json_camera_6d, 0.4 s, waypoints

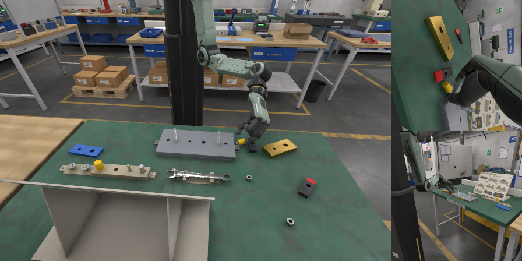R 191 21 730, -56 76 32, 37 58 -73, 23, tips 19 27 149, 20 86 150, 8 52 90, -13 48 80. Base. Camera 1367, 0 -78 -62
{"arm": {"position": [0.191, 0.021, 0.730], "rotation": [0.742, 0.286, 0.606, 0.370, 0.580, -0.726], "gripper": 0.023, "thumb": [0.019, 0.027, 0.149], "index": [0.020, 0.086, 0.150], "middle": [0.008, 0.052, 0.090], "ring": [-0.013, 0.048, 0.080]}, "base": [0.000, 0.000, 0.000]}

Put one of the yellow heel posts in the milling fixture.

{"arm": {"position": [0.191, 0.042, 0.749], "rotation": [0.744, 0.292, 0.601, 0.364, 0.577, -0.731], "gripper": 0.011, "thumb": [0.020, 0.036, 0.149], "index": [0.021, 0.077, 0.150], "middle": [0.008, 0.052, 0.090], "ring": [-0.013, 0.048, 0.079]}, "base": [0.000, 0.000, 0.000]}
